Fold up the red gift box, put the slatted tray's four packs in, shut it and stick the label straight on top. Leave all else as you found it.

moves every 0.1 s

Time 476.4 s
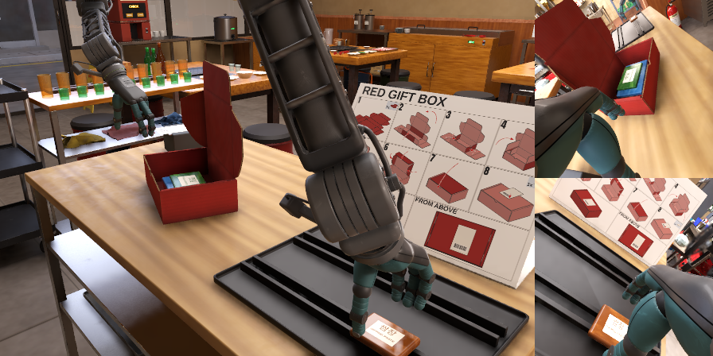C522 R537595372499600501574500568077t515501624i521592625m504593625r488595622e488476395 L408579542500600500417500555096t515513623i524396625m506393625r490460566e360500638

R501523500t500501500i500499500m500499500
R500520499
R500513500t500499500
hold
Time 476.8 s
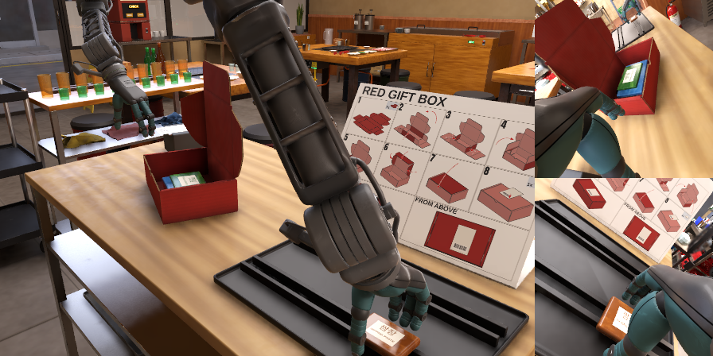C522 R536602372500600501574500568075t515502624i521592625m504592625r488592622e484487396 L408579542500600500417500555096t515513623i524396625m506393625r490460566e360500638

hold
hold
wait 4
Rt500505500i500494500m500495500r500496500
hold
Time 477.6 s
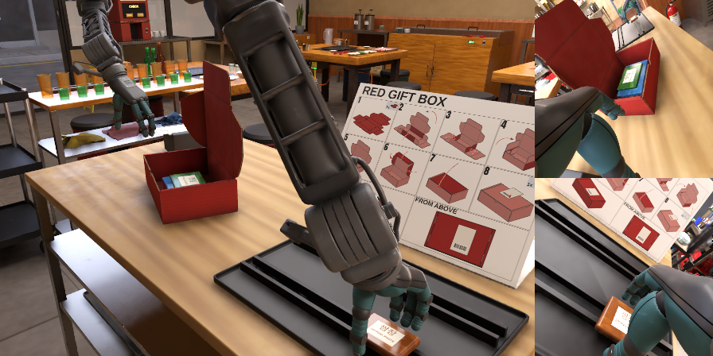C522 R537602372500600500574500568075t515502624i521591625m504592625r488592622e484487396 L408579542500600500417500555096t515513623i524396625m506393625r490460566e360500638

Rt500505500i501494500m500495500r500496500
Rt500504500i501494500m500495500r500496500
Rt500504500i500494500m500495500r499495500
Rt500504500i500495500m500495500r499495500
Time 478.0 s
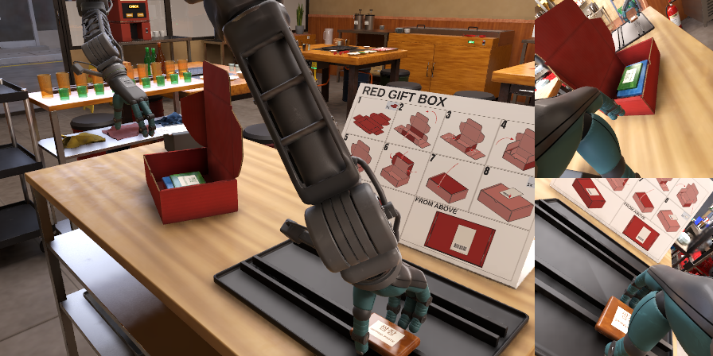C522 R537602372500600500574500568059t515509624i521582625m504584625r488585622e484487396 L408579542500600500417500555096t515513623i524396625m506393625r490460566e360500638

Rt500504500i500495500m500495500r500495500
Rt500504500i500495500m500495500r500495500
Rt500499500i499500500m500495500r500495500
Ri500501500m500495500r500495500
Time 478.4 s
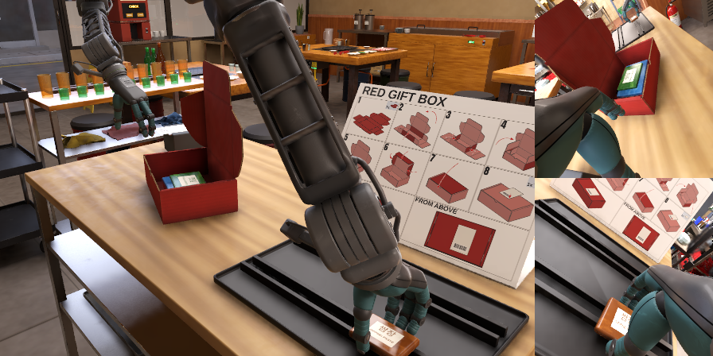C522 R537602372500600500574500568053t515511624i521578625m504579625r487579622e484487396 L408579542500600500417500555096t515513623i524396625m506393625r490460566e360500638

Rt500504500i500498500m501500500r500494500
Rt500516498i500492499m500499499
Rt501526496i500487498m500496499r500497499
Rt501528495i500486497m500493498r501496499
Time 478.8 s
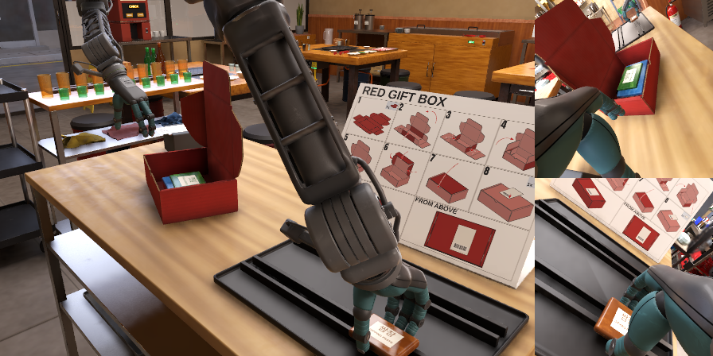C522 R537602372500600500574500568050t516512624i521578625m504578625r487576622e484487396 L408579542500600500417500555096t515513623i524396625m506393625r490460566e360500638

R500498500t501528495i500484497m500491498
R500493500
R500488499
R500485499t500528495r500496499
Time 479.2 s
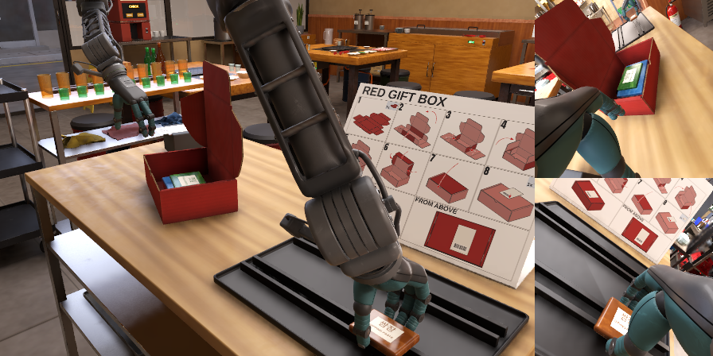C522 R537600372500600500574500568049t516512624i521577625m504577625r488576622e485483396 L408579542500600500417500555096t515513623i524396625m506393625r490460566e360500638

R500486500
R500492501
hold
hold
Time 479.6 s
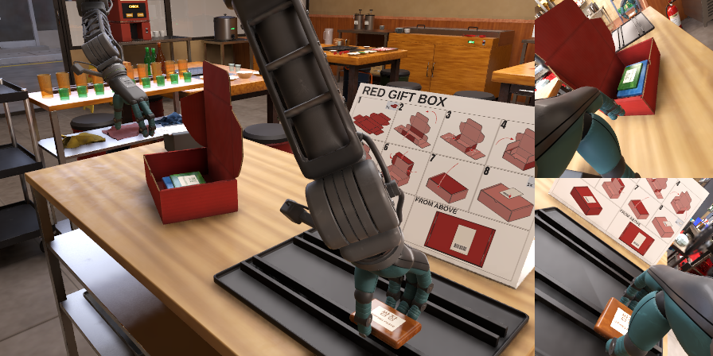C522 R537596372500600500574500568049t516512624i521577625m504577625r487576622e487478395 L408579542500600500417500555096t515513623i524396625m506393625r490460566e360500638

hold
hold
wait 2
R500497500 L500498500
R500491500e500490500 L500492500e500491500
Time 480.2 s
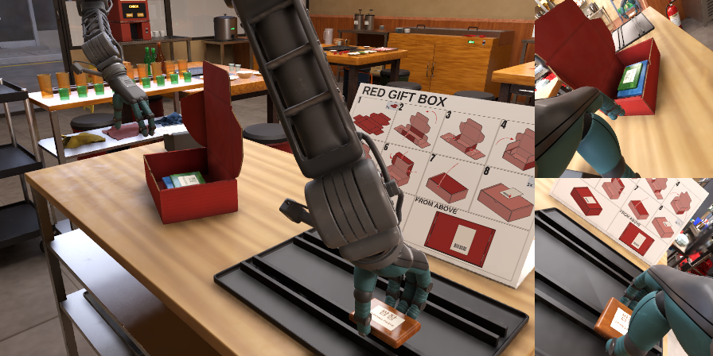C522 R537595372500600500574500568049t516512624i521577625m504577625r487576622e487478395 L408578542500600500417500555096t515513623i524396625m506393625r490460566e359500638

R501483500e499483500 L500483500e500483500
R500476500e501475500 L501476500e499478500
R499475500e503473500 L501475500e499478500
R500475500e503474500 L500476500e499478500
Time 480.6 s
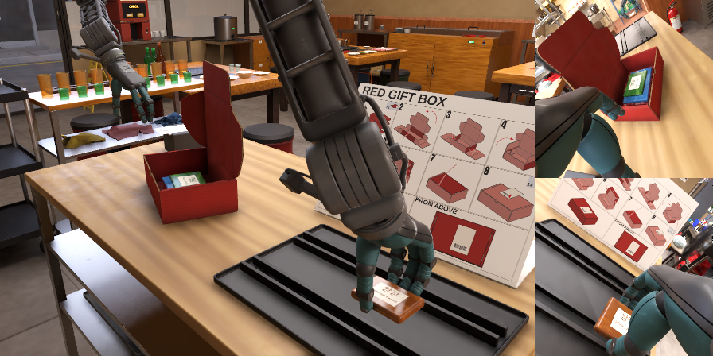C522 R537585372500600500574500568049t516512624i521577625m504577625r487576622e487468395 L408568542500600500417500555096t515513623i524396625m506393625r490460566e359491638

R500478500t499528495m501493499e501478500 L500479500e500479500
R500479500e500479500 L500479500e500479500
R501480500e499480500 L500480500e500480500
R500481500e500481500 L500481500e500481500
